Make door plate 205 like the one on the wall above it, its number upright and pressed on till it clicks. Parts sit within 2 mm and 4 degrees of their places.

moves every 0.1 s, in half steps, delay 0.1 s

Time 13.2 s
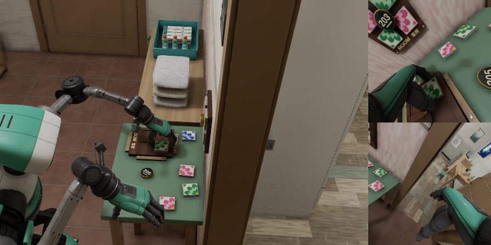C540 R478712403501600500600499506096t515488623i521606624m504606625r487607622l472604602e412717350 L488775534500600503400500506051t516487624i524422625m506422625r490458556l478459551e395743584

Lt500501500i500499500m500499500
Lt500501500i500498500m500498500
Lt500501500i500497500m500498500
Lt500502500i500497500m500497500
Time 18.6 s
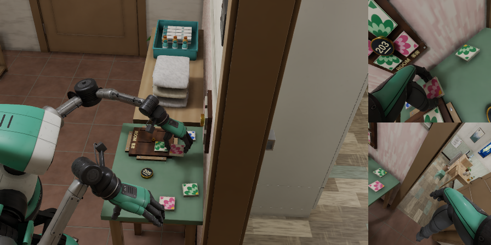C540 R478712403501600500600499506096t515488623i521606624m504606625r487607622l472604602e412717350 L502768526502600500400502510051t515485624i524420625m506419625r490458557l479459552e408740577

L453498593500496502500
L458500581500496502500
L467502560
L479506542500498500500
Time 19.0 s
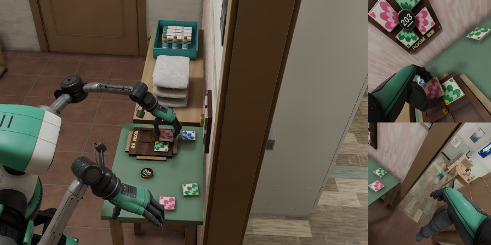C540 R478712403501600500600499506096t515488623i521606624m504606625r487607622l472604602e412717350 L491768547502600500400502506051t515485624i524420625m506420625r490458556l478459551e392743585

L488508525
L493508513
L498508504
L500506500
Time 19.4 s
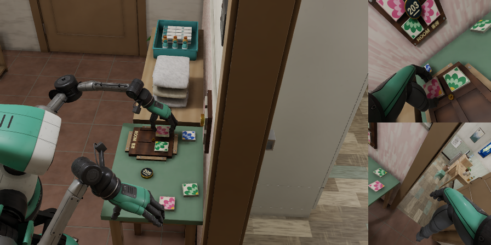C540 R478712403501600500600499506096t515488623i521606624m504606625r487607622l472604602e412717350 L488769553502600499400502505051t515485624i524420625m506420625r490458556l478459551e386744587

L500502500
hold
hold
L500504500502498500500
L500508498
